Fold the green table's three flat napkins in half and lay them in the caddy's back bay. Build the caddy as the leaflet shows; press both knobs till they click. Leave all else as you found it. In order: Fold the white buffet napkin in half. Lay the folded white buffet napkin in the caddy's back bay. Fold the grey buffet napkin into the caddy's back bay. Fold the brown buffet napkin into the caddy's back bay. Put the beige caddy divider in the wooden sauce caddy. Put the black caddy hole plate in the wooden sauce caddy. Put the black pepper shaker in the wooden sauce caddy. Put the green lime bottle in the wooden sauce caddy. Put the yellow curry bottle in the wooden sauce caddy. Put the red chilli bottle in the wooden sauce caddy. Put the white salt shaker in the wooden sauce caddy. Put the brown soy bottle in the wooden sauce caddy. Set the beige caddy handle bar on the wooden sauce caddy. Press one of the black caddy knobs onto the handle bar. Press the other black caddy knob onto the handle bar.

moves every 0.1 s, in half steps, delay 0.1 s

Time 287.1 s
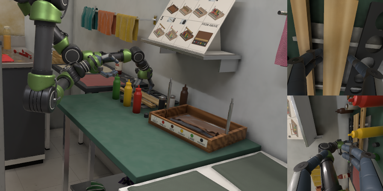C517 R473584640584514552488599493033t500474646i512524647m488525646e415595523 L512628685499600499583501556063t500541646i512461647m488461646e415576651

hold
Lt500497500i500503500m500502500
Lt500495500i500505500m500505500
Lt500495500i500505500
Lt500499500i500501500m500501500
Lt500493499i500505499m500504500
Lt500487497i500509498m500509499
Lt500484496i500512498m500512498
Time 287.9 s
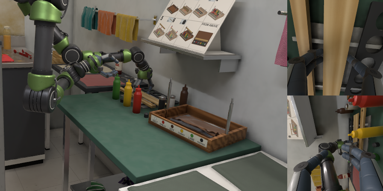C517 R473584640584514552488599493033t500474646i512524647m488525646e415595523 L512629685499600499583501556057t500537645i512464647m488463646e415576651

Lt500485497
L498498498t500485497i500514498m500513498
hold
Li500513498
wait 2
L498484500
L496470503
L486450511t500486498
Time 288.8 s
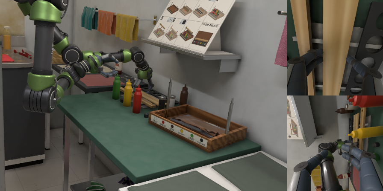C517 R473584640584514552488599493033t500474646i512524647m488525646e415595523 L512628685499600499583501556055t500536645i512464646m488464646e415576651

L475438519
L466428523
L461422520500502502500
L459420510
L461418500499502504500i500512498m500512498
